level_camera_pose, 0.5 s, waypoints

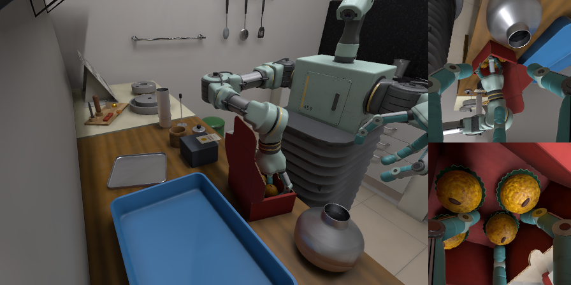R 179 472 539, 14 99 1, 95 -14 29, 61, tips 0 -38 147, 34 19 147, -33 19 147. L 343 253 392, -51 82 25, -19 17 -97, 81, tips 0 49 147, 42 -24 147, -42 -24 147. Base. Camera 503, 1 50 87, 100 -2 0
R545618385514599501595486529061t500500500i500500500m500500500 L586563348449582525481517403081t500500500i500500500m500500500 B500500500

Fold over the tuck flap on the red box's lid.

R544606385514599500595486529063i499500500 L586563348449582525481517403082t500501500i501500499m499500499
